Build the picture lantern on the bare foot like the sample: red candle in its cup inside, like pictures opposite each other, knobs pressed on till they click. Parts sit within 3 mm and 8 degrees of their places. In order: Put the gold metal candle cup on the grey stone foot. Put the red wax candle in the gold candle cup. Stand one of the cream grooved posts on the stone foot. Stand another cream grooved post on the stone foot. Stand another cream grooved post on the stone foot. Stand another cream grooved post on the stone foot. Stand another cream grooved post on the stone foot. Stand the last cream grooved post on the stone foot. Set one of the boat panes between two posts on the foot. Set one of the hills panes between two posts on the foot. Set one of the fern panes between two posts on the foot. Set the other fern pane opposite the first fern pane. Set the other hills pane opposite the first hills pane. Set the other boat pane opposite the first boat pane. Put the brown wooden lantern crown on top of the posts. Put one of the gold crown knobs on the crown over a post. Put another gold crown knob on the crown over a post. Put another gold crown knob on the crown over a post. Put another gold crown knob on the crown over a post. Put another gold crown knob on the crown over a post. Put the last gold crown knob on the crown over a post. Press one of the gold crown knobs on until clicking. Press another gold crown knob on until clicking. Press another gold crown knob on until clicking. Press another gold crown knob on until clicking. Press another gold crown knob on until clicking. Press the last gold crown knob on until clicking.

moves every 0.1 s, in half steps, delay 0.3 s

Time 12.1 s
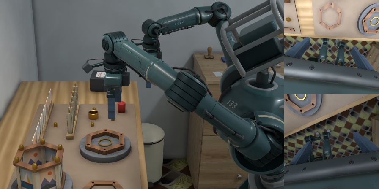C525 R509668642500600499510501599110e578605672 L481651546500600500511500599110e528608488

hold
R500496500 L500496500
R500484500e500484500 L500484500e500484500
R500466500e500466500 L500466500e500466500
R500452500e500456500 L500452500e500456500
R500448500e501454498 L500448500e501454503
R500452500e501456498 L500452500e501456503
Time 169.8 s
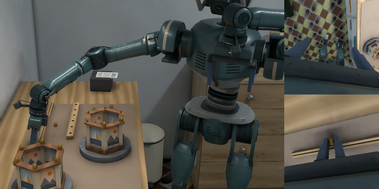C525 R392727621479598499493499600015e453654674 L566627540500600500407500537110e635585570

R574428467
R581436470
R588444475
R593450479
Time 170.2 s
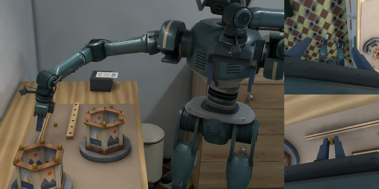C525 R402709615479598499493499600015e452647680 L566627540500600500407500537110e635585570

R599456481e499484504
R602460484
R603466487
R595478490
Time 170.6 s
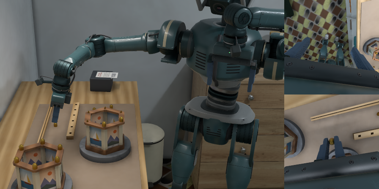C525 R421697610479598499493499600015e452644683 L566627540500600500407500537110e635585570

R584490492
R557502495
R529514498
R509518499
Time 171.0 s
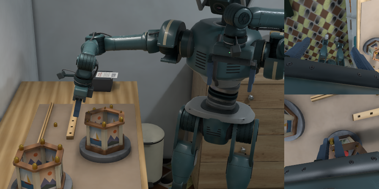C525 R442689607479598499493499600015e452642683 L566627540500600500407500537110e635585570

hold
hold
hold
R500502500
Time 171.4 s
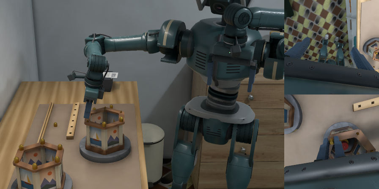C525 R450691607480598499493499600015e452643681 L566627540500600500407500537110e635585570

hold
R500506500499500502500
R500508500
R500510500
R498508499
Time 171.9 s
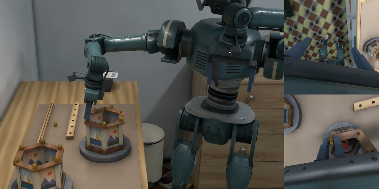C525 R450692607480598499493499600015e452643681 L566627540500600500407500537110e635585570

R498508499
R500510500
R502508501
hold
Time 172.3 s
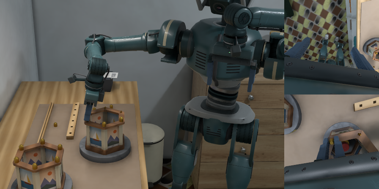C525 R450694607479598499493500600015e452644682 L566627540500600500407500537110e635585570

hold
hold
R500502500500500500521
hold
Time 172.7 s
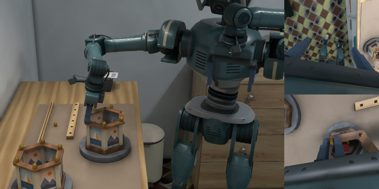C525 R450695607479598499493500600015e452644682 L566627540500600500407500537110e635585570

R498500499
hold
R500498500
hold
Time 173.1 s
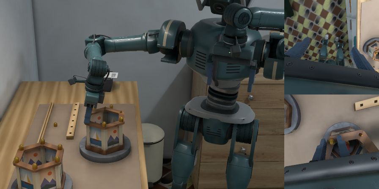C525 R450695607479598499493500600033e452644682 L566627540500600500407500537110e635585570

R500492500
R500478500
R495464507
R487452519501502498500
R471460538502504494500
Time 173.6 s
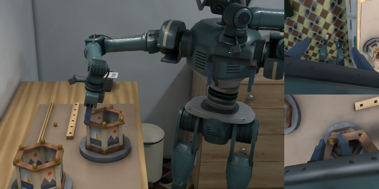C525 R450694607479598499493500600036e452644682 L566627540500600500407500537110e635585570

R455484560501506492500
R442510577499506491500
R439524580499506491500
R441534581501508492500
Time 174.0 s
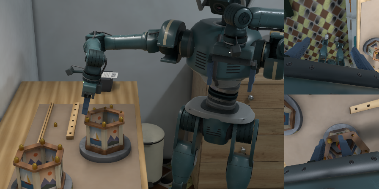C525 R447686610481598500495499600036e452640685 L566627540500600500407500537110e635585570

R442542577501508492500
R443546575501506492500
R443548575498506493500
R445552574498506493500
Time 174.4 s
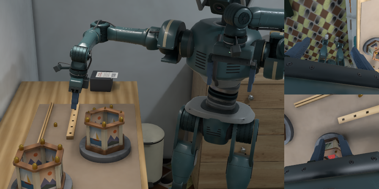C525 R434690627487599500500500600036e456632701 L566627540500600500407500537110e635585570

R447554570500506494500
R447558568500506494500
R450562567500506494500
R454566562500506494500
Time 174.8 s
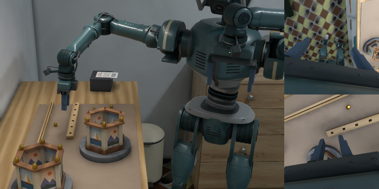C525 R422700643493600500505500600036e459626708 L566627540500600500407500537110e635585570

R460572551500506494500
R472566537499504496500
R487550517
R496530505
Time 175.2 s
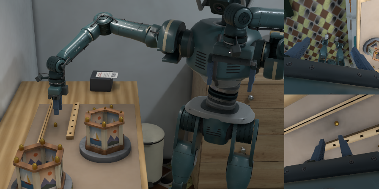C525 R411714658498600501509500600036e459626707 L566627540500600500407500537110e635585570

R500512500
hold
hold
R500504500
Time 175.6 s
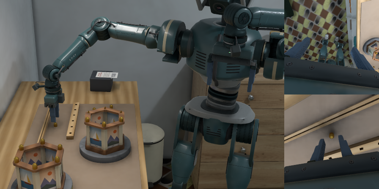C525 R407725663500600501511500599036e457631703 L566627540500600500407500537110e635585570

R500512500
R501524498
R501532498
R500528500
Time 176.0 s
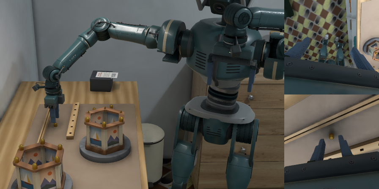C525 R407725663499600501511499599036e457631703 L566627540500600500407500537110e635585570

R500518500
R500508500
hold
hold
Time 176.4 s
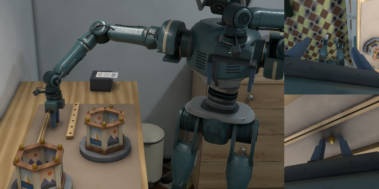C525 R407731663499600501511499599036e456634701 L566627540500600500407500537110e635585570

R500500500500500500464
hold
hold
hold
hold
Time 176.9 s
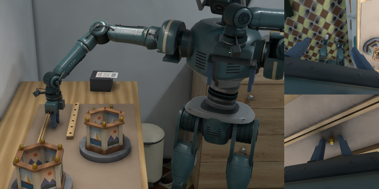C525 R407732663499600501511499599033e456634701 L566627540500600500407500537110e635585570

hold
R500498500
R500486500
R503470499
R516450487
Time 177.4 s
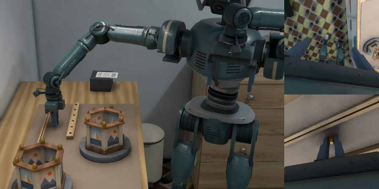C525 R407732663499600501511499599014e456634701 L566627540500600500407500537110e635585570

R531434473
R544428461e513478528
R553428453e513484524
R557434449
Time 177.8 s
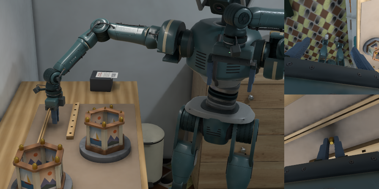C525 R408726662499600500511500599014e457631703 L566627540500600500407500537110e635585570

R562438448
R563442444
R563444444
R563446444
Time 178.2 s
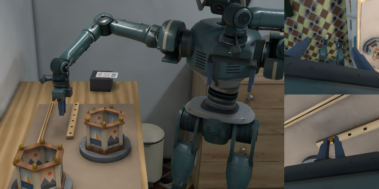C525 R419711652499600500511500599014e460626708 L566627540500600500407500537110e635585570

R566448443
R569452440
R566458441
R555472450
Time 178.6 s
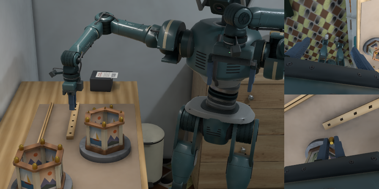C525 R433698640500600500511500599014e460626708 L566627540500600500407500537110e635585570

R542486462
R524504481
R509516493
R501514498
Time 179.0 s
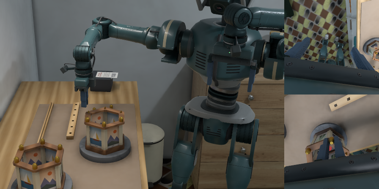C525 R446690628500600500511500599014e457630702 L566627540500600500407500537110e635585570

hold
hold
hold
R499502502
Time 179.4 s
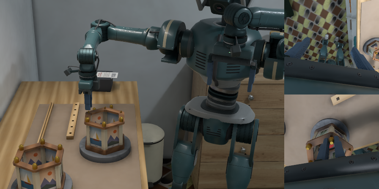C525 R449691625500600500511500599014e456632700 L566627540500600500407500537110e635585570

R499504502
R500506500
R500506500499500502500
R500508500
R500510500
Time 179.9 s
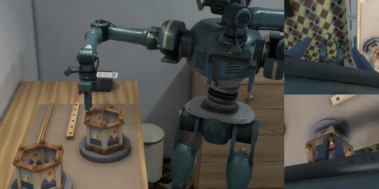C525 R449692625500600500511500599014e456632700 L566627540500600500407500537110e635585570

R500510500
R500510500
hold
R500502500
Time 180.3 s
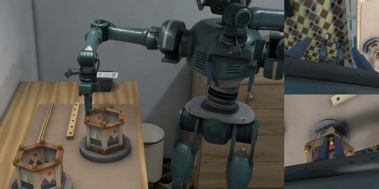C525 R449694625500600500511500599014e456632700 L566627540500600500407500537110e635585570

hold
hold
R500502500500500500521
hold
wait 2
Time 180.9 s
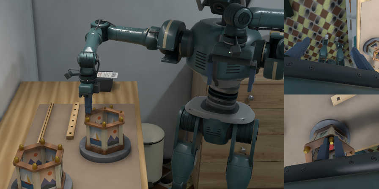C525 R449695625499600500511500599014e456632700 L566627540500600500407500537110e635585570

hold
hold
R500490500
R500476500
R498462510
